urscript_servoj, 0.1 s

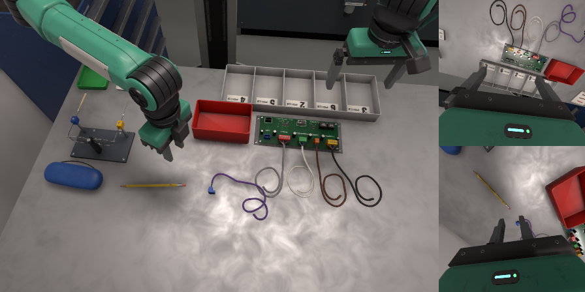R joints 97 18 -95 72 -87 87 -5, 710 -71 147, 8 -1 -100, -86 51 -7, 32. L joints 112 51 -99 93 104 -97 41, 611 326 254, 0 0 -100, 0 -100 0, 110. Torso joints 607. Camera 1028 59 744, -48 -4 -88, -1 100 -4
servoj([1.6893, 0.3185, -1.6600, 1.2634, -1.5223, 1.5151, -0.0925]) # right
rq_move(181) # right
servoj([1.9548, 0.8984, -1.7335, 1.6155, 1.8139, -1.6982, 0.7127]) # left
rq_move(0) # left
set_torso([0.607])

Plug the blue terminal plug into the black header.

servoj([1.6684, 0.2590, -1.6698, 1.2071, -1.5443, 1.4859, 0.2367]) # right
